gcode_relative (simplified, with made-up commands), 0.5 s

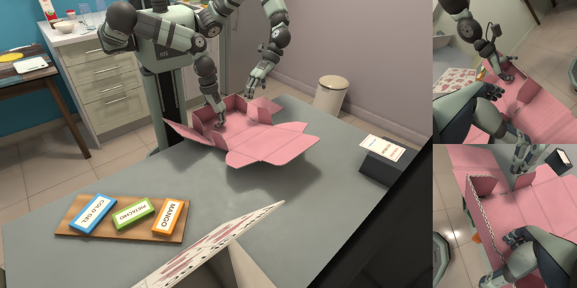R 451 19 851, -38 -19 -90, 80 43 -43, 74, tips 14 -8 103, 17 77 106, 4 79 105, -10 76 102. L 472 199 919, 1 -3 -100, -25 97 -3, 81, tips 13 10 103, 18 -90 104, 3 -89 105, -10 -90 102. Base. Camera 1153 -326 1379, -68 35 -65, 47 88 -3

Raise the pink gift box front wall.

T1 G91 G1 X0.0 Y0.0 Z0.0 A0.0 B0.0 C0.0 S70.6
T2 G91 G1 X0.0 Y0.0 Z0.0 A0.0 B0.0 C0.0 S31.0
T2 M100 (thumb) 41.7 -91.0 -36.3
T2 M100 (index) 4.8 -29.5 -20.5
T2 M100 (middle) 1.0 -34.7 -14.9
T2 M100 (ring) -3.7 -25.5 -14.4
